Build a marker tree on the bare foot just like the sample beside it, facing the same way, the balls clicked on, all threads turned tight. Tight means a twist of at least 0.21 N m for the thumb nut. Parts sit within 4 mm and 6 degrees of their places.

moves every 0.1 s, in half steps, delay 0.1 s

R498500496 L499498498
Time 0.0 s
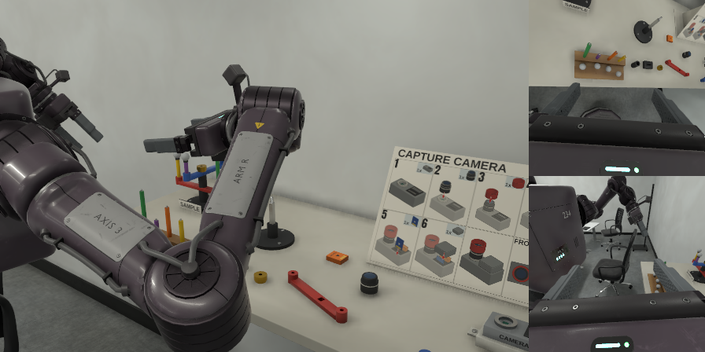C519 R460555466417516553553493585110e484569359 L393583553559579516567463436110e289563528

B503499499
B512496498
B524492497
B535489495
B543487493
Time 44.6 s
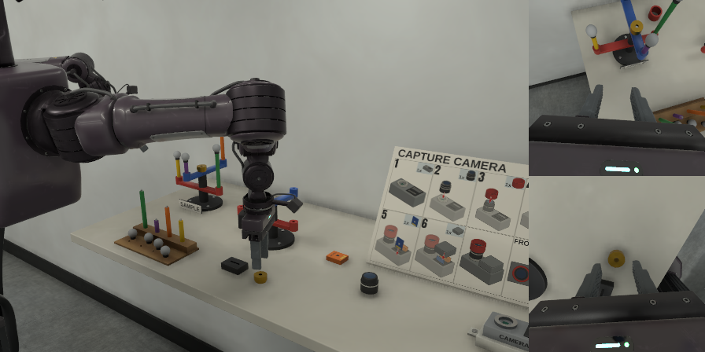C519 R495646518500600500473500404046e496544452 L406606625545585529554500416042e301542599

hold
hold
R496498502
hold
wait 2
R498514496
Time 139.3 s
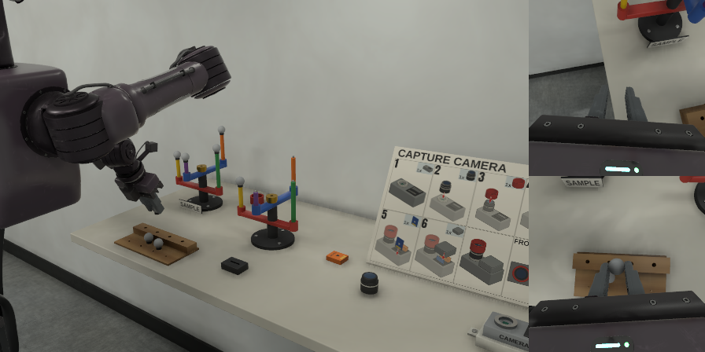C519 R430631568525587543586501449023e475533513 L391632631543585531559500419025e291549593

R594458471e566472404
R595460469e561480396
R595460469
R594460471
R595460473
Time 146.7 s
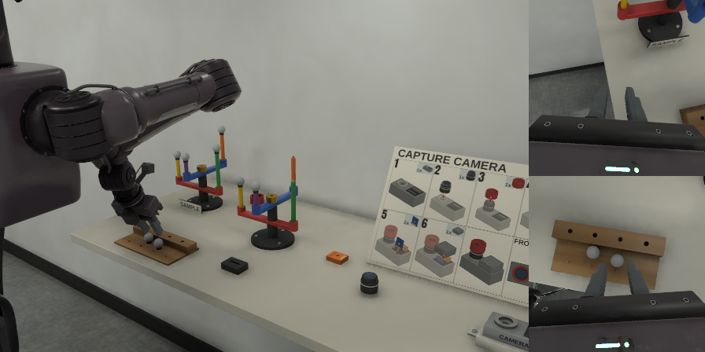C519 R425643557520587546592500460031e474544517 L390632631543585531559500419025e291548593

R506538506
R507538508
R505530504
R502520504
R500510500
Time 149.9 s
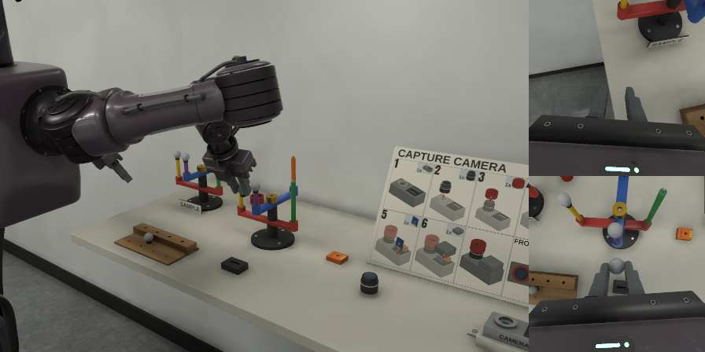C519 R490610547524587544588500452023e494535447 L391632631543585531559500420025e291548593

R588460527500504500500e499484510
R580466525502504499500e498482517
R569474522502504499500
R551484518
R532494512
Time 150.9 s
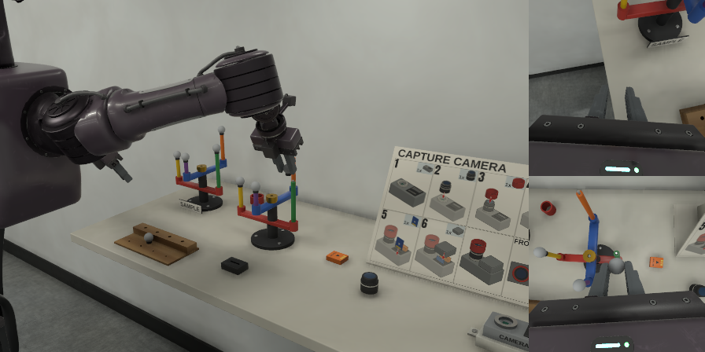C519 R513603555525586544586501449023e494532450 L391632631543585531559500420025e291549593

R499498498
hold
R497498499
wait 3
R508500514
R518504529
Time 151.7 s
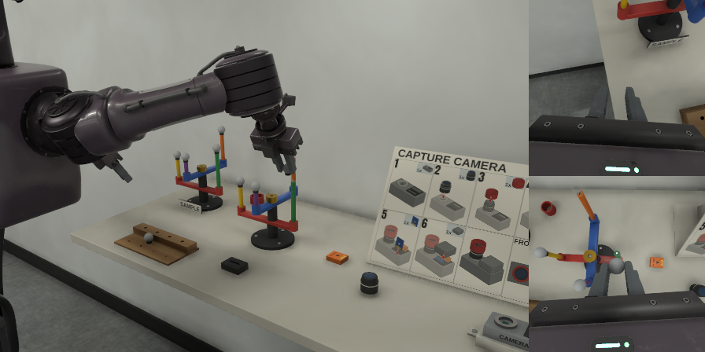C519 R513603555525586544586501449023e494532451 L391632631543585531559500420025e291549593

R514512526
R508518514
R502518504
R501516497
R498518496
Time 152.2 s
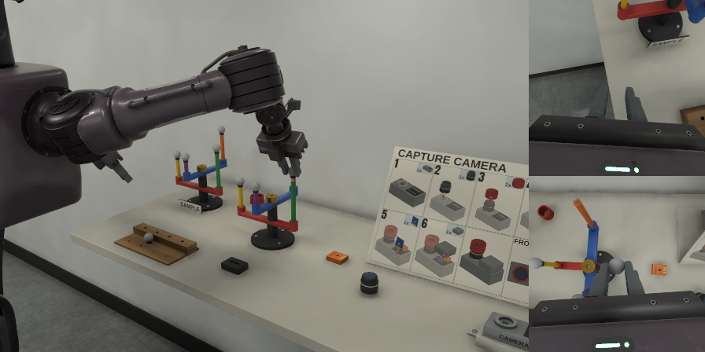C519 R516607560525586544586501449023e495532457 L391632631543585531559500420025e291549593

R498518496
hold
hold
hold
R500516496
R499526494
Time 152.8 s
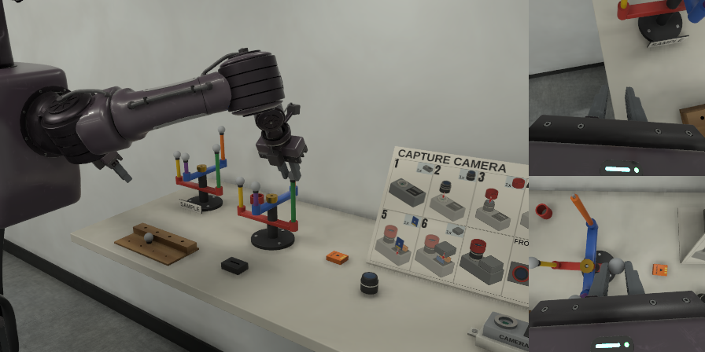C519 R516609560526586544586500449023e495533457 L390632631543585531559500420025e291549593

R498534492
R500540491
R501540490493500504500
R500538488
R500528491
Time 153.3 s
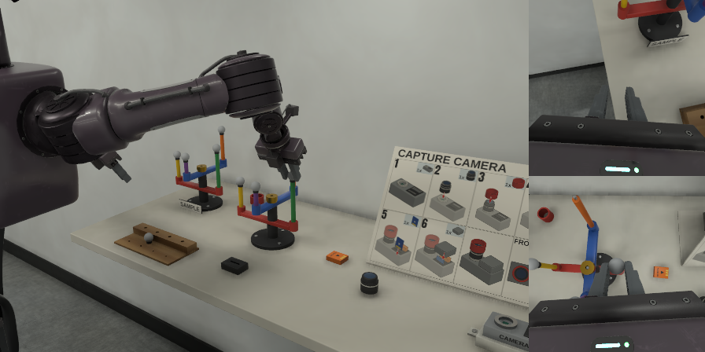C519 R516610561527584547586501449023e495534456 L390632631543585531559500420025e291549594

R500516491
R501510493
R499506494
R498504492
hold
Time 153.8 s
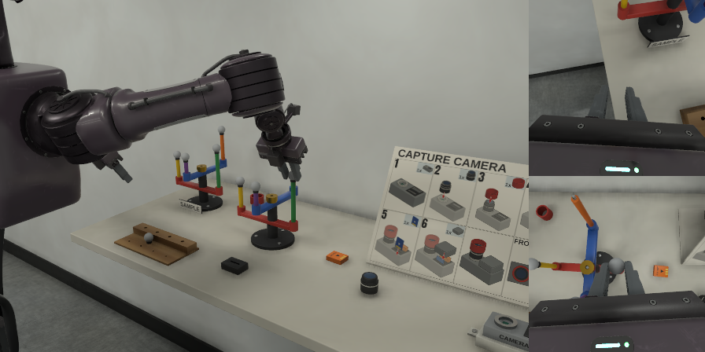C519 R516609561526586545586501449023e495534457 L391632631543585531559500420025e291549594

R499504494
hold
R500504496498500501510
R500504496498500501508
hold
hold
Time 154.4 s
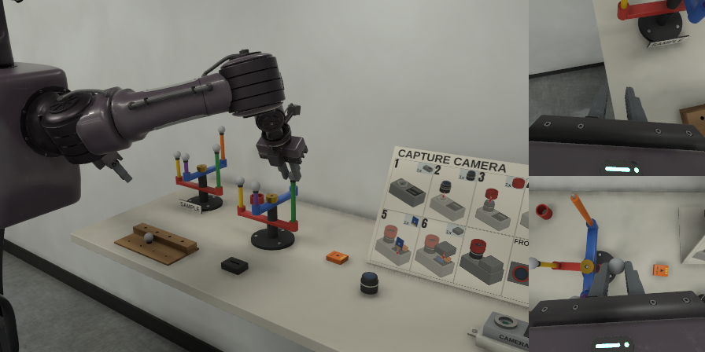C519 R516610560525586544586501449032e495534457 L390632631543585531559500420025e291549593

R497494495e498490505
R490476485
R480458477
R460450472
R439452472500502500500
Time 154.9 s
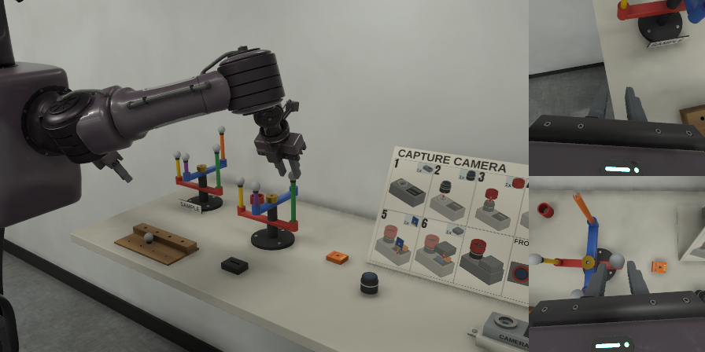C519 R513604557525586544586501449031e494531452 L391632631543585531559500420025e291548593

R420478482501504497500
R406508499502504499500
R402530508502504499500e500484546
R404536512502504499500
R403536510502504499500
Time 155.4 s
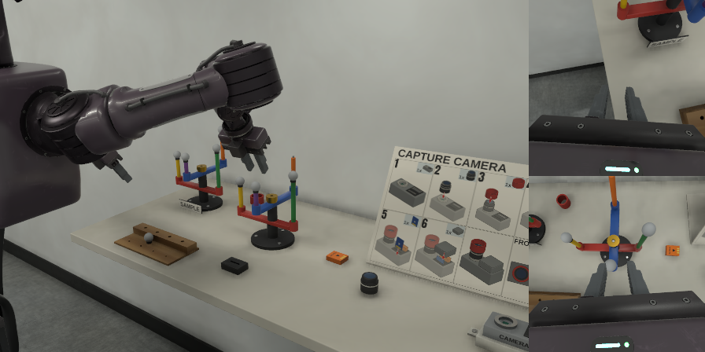C519 R492603555528585544584500447031e494529455 L390632631543585531559500420025e291549593

R402538508
R403538510502502499500
R403536510504504498500e478488606
R403536510502504499500e465490615
R406538511502504499500e455500618
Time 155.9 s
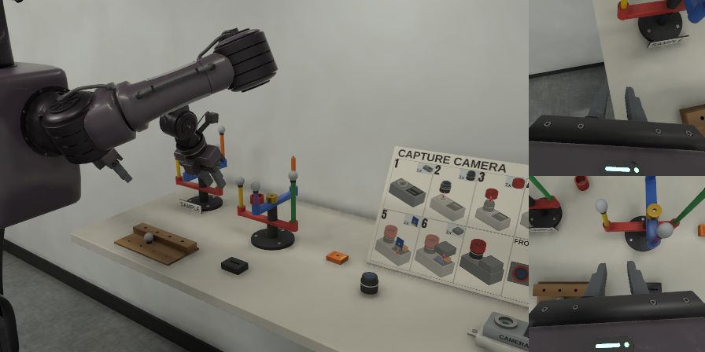C519 R462614559531584545583500444031e489525486 L391632631543585531559500420025e291549593

R406538511502504499500e445510619
R403536510502504499500e426498616
R402536508503504501500e395480612
R405536509504504498500e387486601
R406540508504504498500e383502589
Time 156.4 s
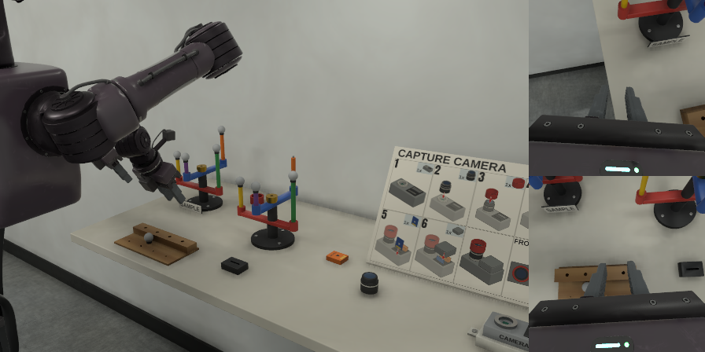C519 R436625564533583545580500440031e465523518 L390632631543585531559500420025e291549593

R413548507502504499500e387516573
R430554506e412534555
R451556502e446556539
R474548498e474552523
R492536498e491538512
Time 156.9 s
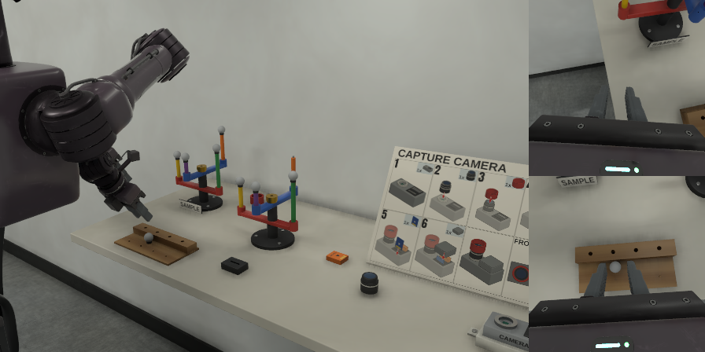C519 R416640566535582545579500439031e444533532 L390632631543585531559500420025e291549594

R499516498e496518505
hold
R498498496500502500500
hold
hold
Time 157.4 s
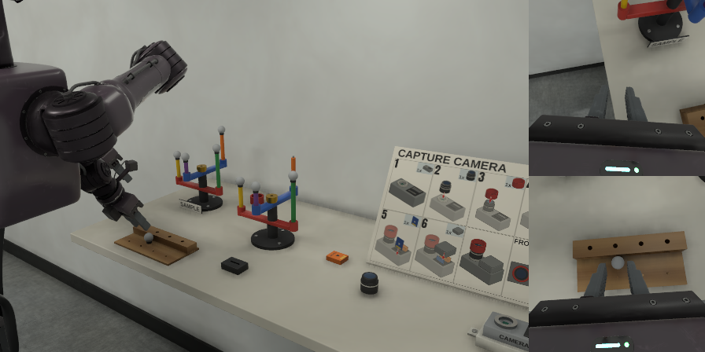C519 R416643566536582545578500438031e444535533 L390632631543585531559500420025e291549594

hold
hold
R503500496
R504500495
hold
hold
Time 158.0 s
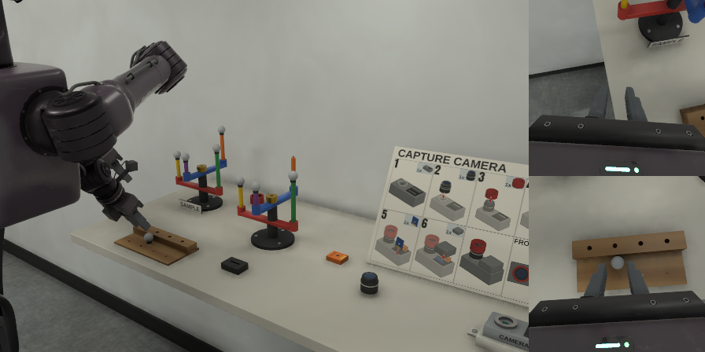C519 R416643566536582545578500438031e444535533 L390632631543585531559500420025e291549594

hold
R503512501
R505528504
R506538506e509538504
R508538507e522546499
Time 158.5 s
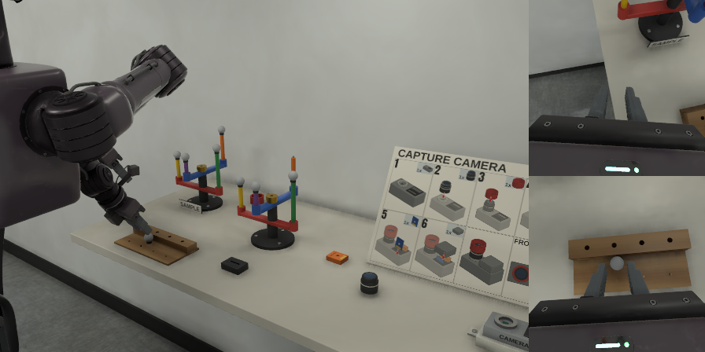C519 R417649567536582544578500438031e444540534 L390632631543585531559500420025e291548594

R507530505e518542499
R505522502e516532496
hold
R501502497
R499498498502498499500
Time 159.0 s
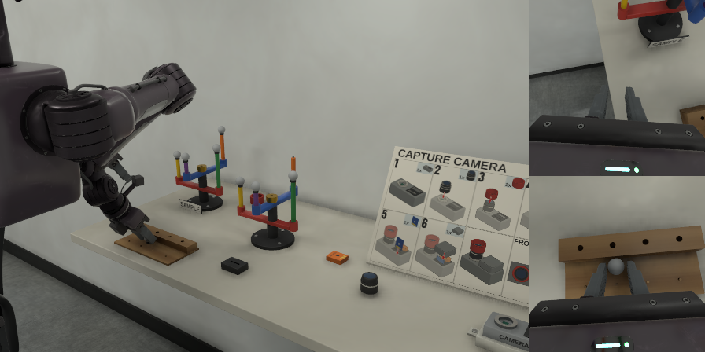C519 R418654568536582545578500438031e448547533 L390632631543585531559500420025e291548594

R499498498502498499469
R501498497501500502500
R501500497
hold
hold
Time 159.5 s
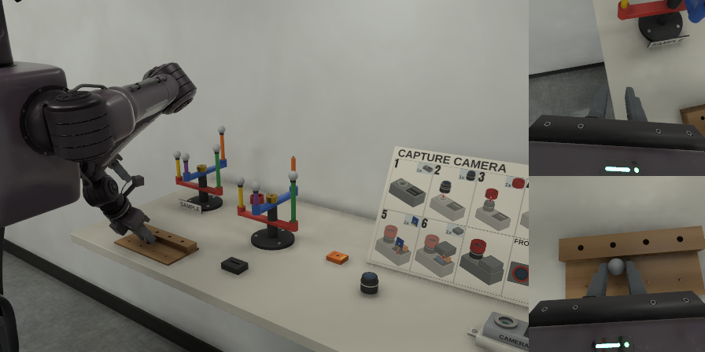C519 R418654568535582545579500438023e448547533 L390632631543585531559500420025e291548594

hold
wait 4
R496498497
hold
hold
hold
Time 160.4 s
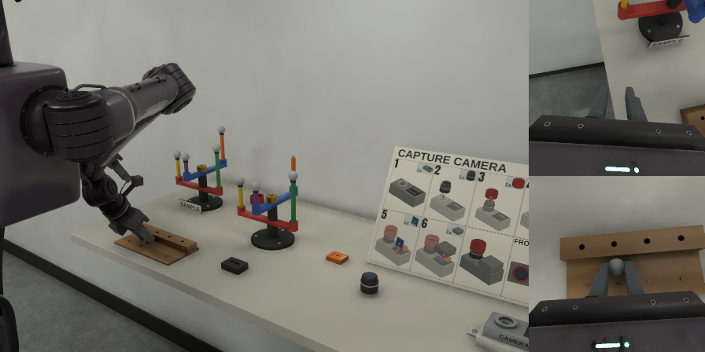C519 R418654569535582545579500438023e448547533 L390632631543585531559500420025e291548594

R505474497
R513446499
R539430504
R563426507500498500500
R580430509500496500500
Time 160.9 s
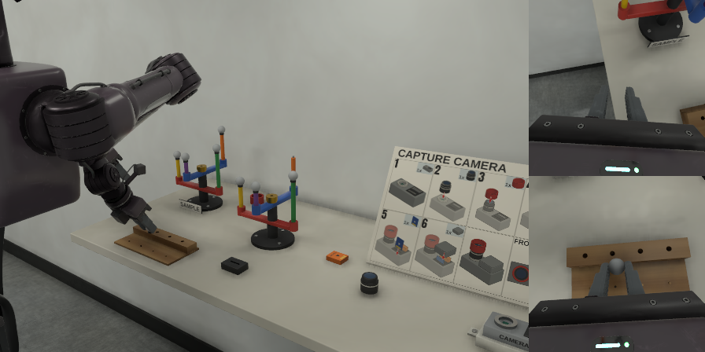C519 R424642570535582545579500439023e457536527 L390632631543585531559500420025e291548594

R588436511500496500500
R591442512500496500500
R594446513500496500500e564456421
R594448513500496500500
R594450513
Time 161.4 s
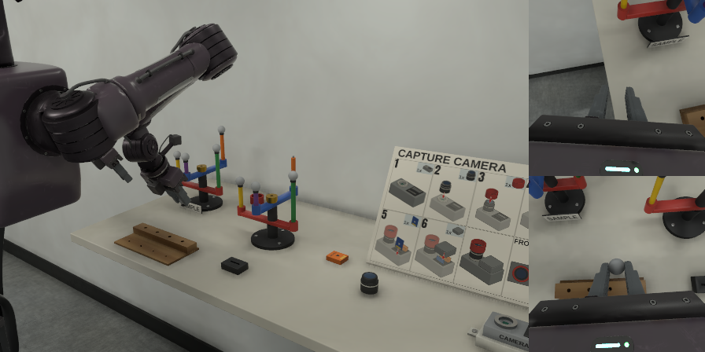C519 R449626573533582547581500442023e477522506 L390632631543585531559500420025e291548593

R595452512502496499500
R596450513
R598450512500496500500
R595450512500496500500e531508435
R594452513500496500500e525514445
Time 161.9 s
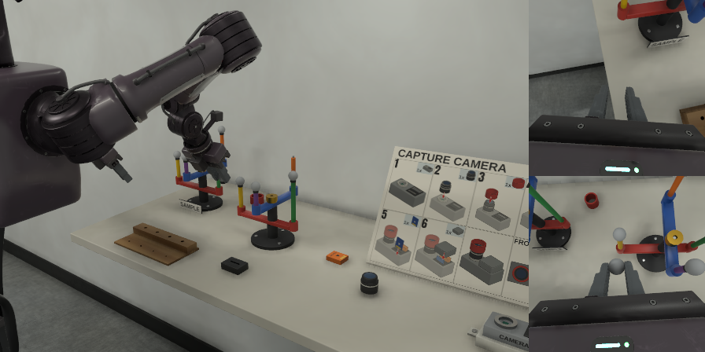C519 R475612577531582548583500445023e487520484 L390632631543585531559500419025e291548593

R596454513500496500500
R597452515e514512467
R595452514502496499500e514518476
R586460512
R576468511500498500500
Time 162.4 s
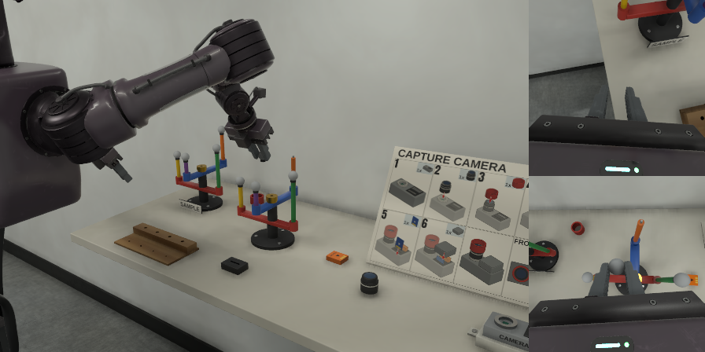C519 R502599581529582549585501448023e491523475 L390632631543585531559500420025e291548593

R557480512500498500500
R535490510
R516496505
hold
hold
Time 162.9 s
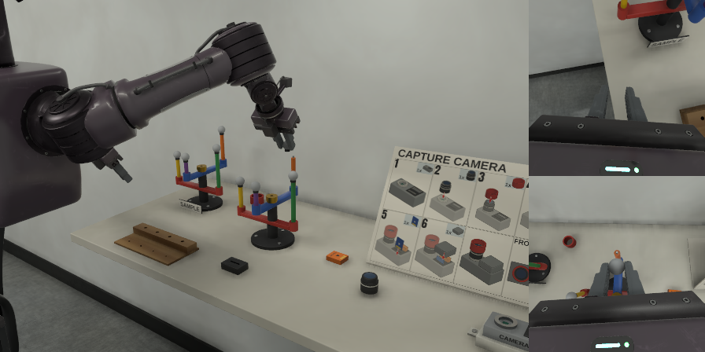C519 R514596584529582549586501449023e491523476 L391632631543585531559500420025e291548593

R500498496
R502498499
R510500515
R517504532
R517510532
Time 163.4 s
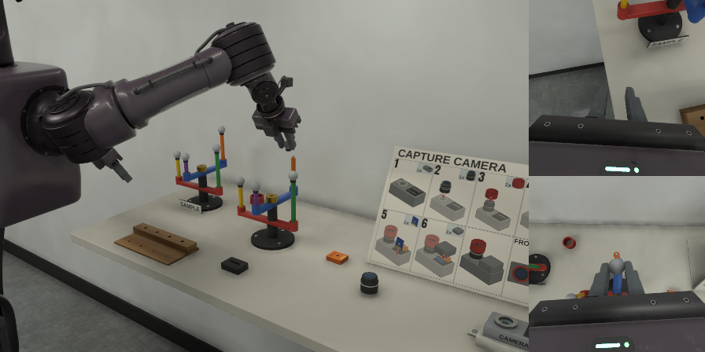C519 R515596585529582549586501449023e491523478 L390632631543585531559500420025e291548593

R511516519
R504518507
R501518497
R500518496
R500518496
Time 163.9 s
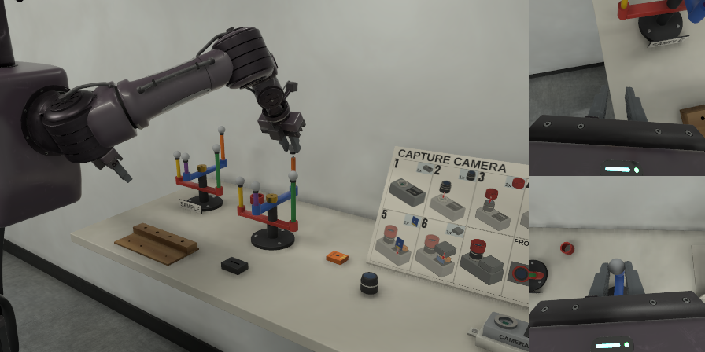C519 R517600591529582549586501449023e490526483 L390632631543585531559500420025e291548593

R501510497
hold
hold
R499514494
R499524494
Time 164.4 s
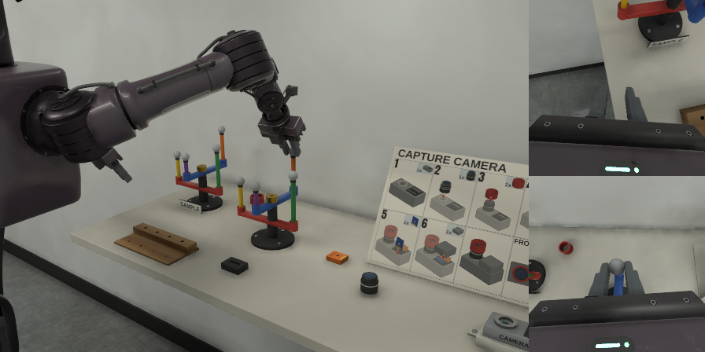C519 R517602591529581550586501449023e491527483 L390632631543585531559500420025e291548593

R500532491
R500536491
hold
hold
R501526493
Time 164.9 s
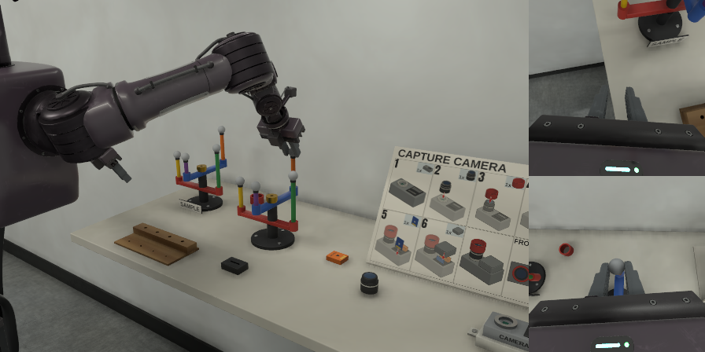C519 R517603591530580552586501449023e491528483 L390632631543585531559500420025e291548594

R499514494
R500508496
R498504496
hold
hold
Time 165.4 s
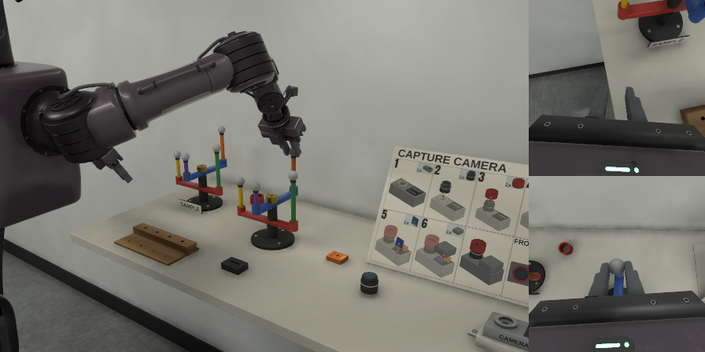C519 R518603591529581550586501449023e491528483 L390632631543585531559500420025e291548593

R497502495498498501510
R499502494498498501509
hold
hold
R498500496
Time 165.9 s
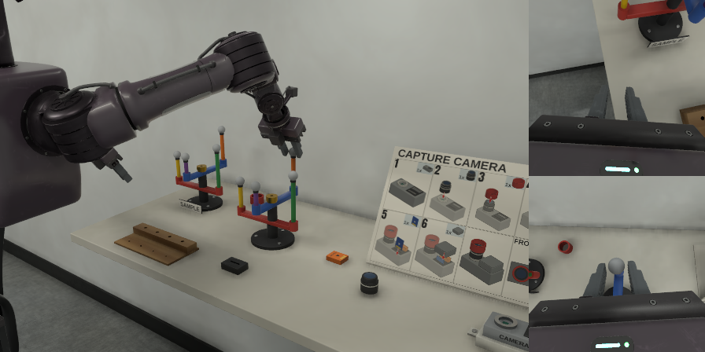C519 R518603591529582550586500449032e491528483 L390632631543585531559500420025e291548593

hold
R496496493498504501500
R493492483495510503500e491486512
R488494477492516507500e489486517
R486500474487524509500
R483506473483530511500
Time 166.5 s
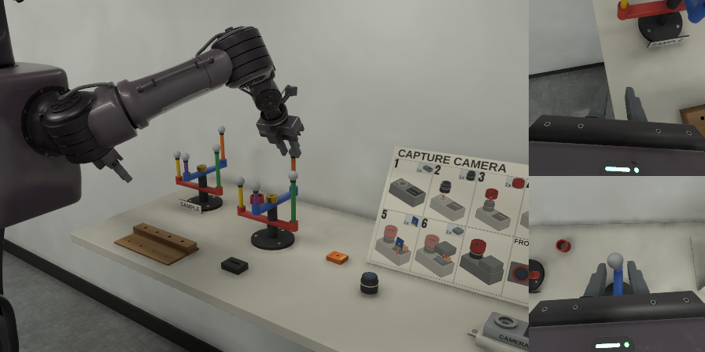C519 R516603587530585543581501441032e489525486 L390632631543585531559500420025e291549593

R483510473484532513500
R483514473485532515500
R486514474485532515500
R484514475486532517500
R482514476489532517500
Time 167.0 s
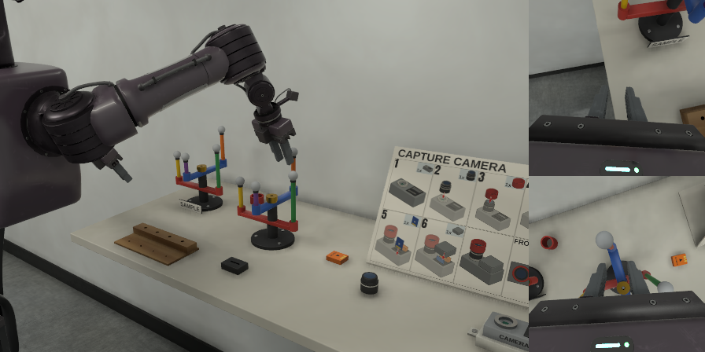C519 R511606581527594521559500420032e485526494 L390632631543585531559500420025e291549593

R482514476489532517500
R484516475489532517500
R482518476492530518511e489510526
R481522478493530520500e487504523
R481526478494530519500
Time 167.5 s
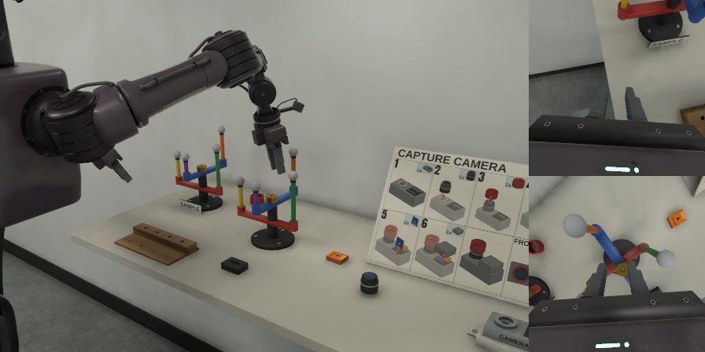C519 R506611575514599505532500405032e483528500 L390632631543585531559500420025e291548593

R481532478496530518500
R486544483497524515500
R492554489498516513500
R495554491499510507500
R499544494
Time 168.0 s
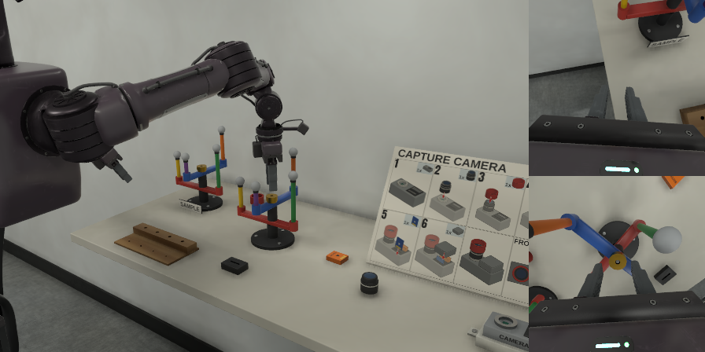C519 R502623572500600500510500401043e485536501 L390632631543585531559500420025e291548593

R499528494
R498510496
hold
hold
R500500496500500500460
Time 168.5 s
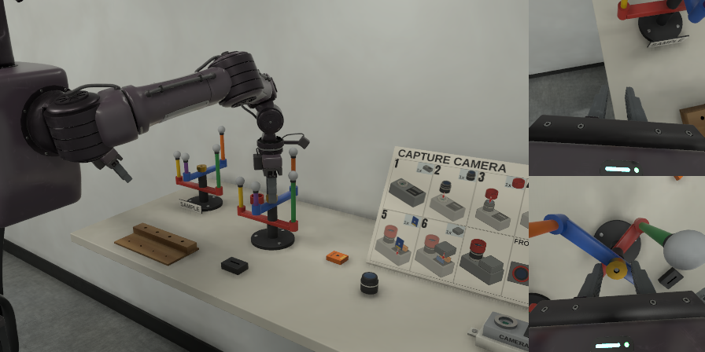C519 R502628572500600500509500400043e485538501 L390632631543585531559500420025e291548593

R500500496500500500460
R500500496500500500460
R501498497
R501498497500500500466
R500498496
hold
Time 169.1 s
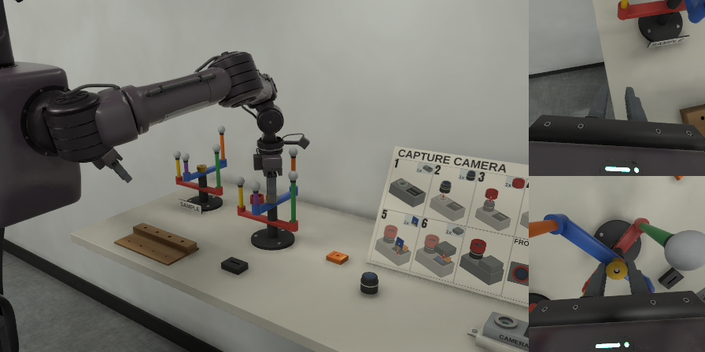C519 R502628572500600500509500400031e485538501 L390632631543585531559500420025e291548593

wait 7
R500496496
hold
hold
R500496496500534500500
R500496496500570500500e498512505
R500496496500582500500e495500507
R499496494500582500500
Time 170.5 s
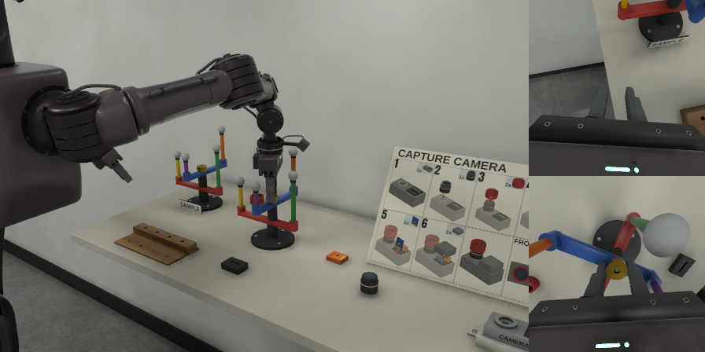C519 R502628572500600500469500405031e485538501 L390632631543585531559500420025e291549593

R499498494500582500500e497504506
R499498494500584500500
R500498496500586500500e494502510
R500498496500580500500
R498498496500548500500
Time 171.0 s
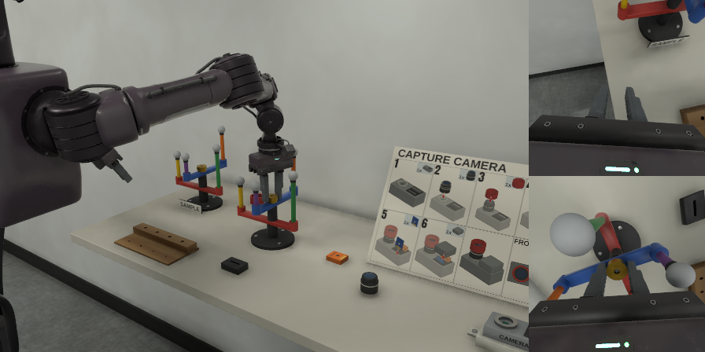C519 R502628571500600500412500453031e486539501 L390632631543585531559500420025e291549593

hold
R498498496500506500500
hold
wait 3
R500498496500502500511
hold
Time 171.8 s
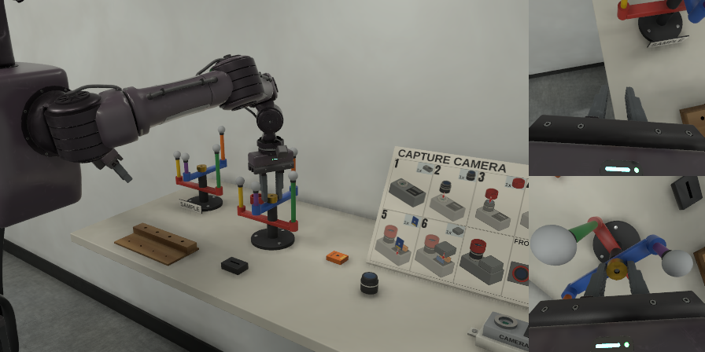C519 R502628571500600500409500459031e486539501 L390632631543585531559500420025e291549593

hold
hold
hold
hold
R499488498
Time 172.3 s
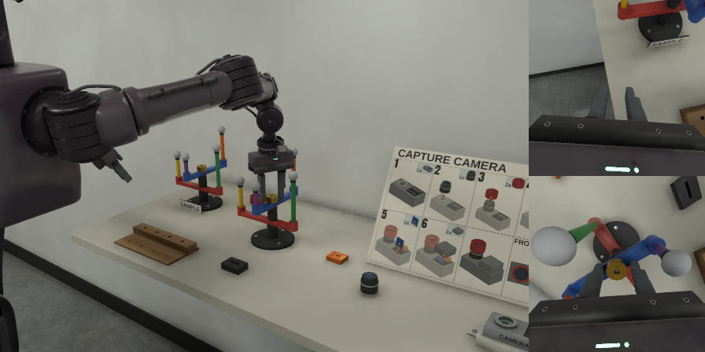C519 R502628571500600500408500460042e486539501 L390632631543585531559500420025e291549593

R499470498e491476505
R503450501505500497500e494460497
R506438506509502495500e495460491
R509438509514502492500
R510444510520502487500
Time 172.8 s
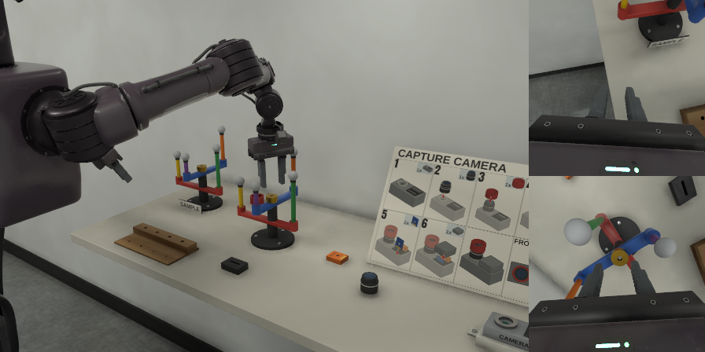C519 R504615573504600506408506461042e486530497 L390632631543585531559500420025e291549593

R504448500523502483500
R491446484526500481500
R476444465526500481500
R464446447524500482500
R459456442520498487500e513492415
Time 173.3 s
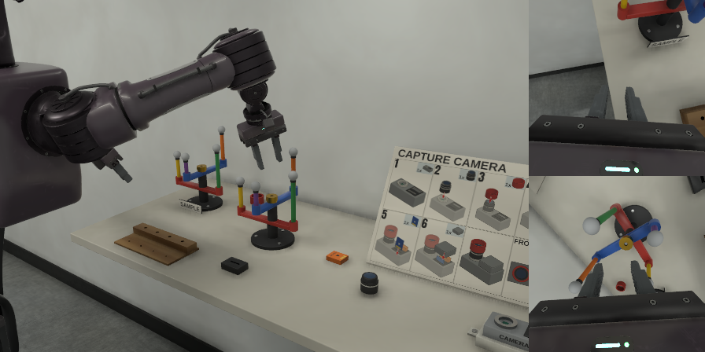C519 R500600568522593529411531466042e492526474 L390632631543585531559500419025e291549593

R461470446515498490500e506496433
R470486457510498492500e504502452
R480502472506498494500
R490508485
hold
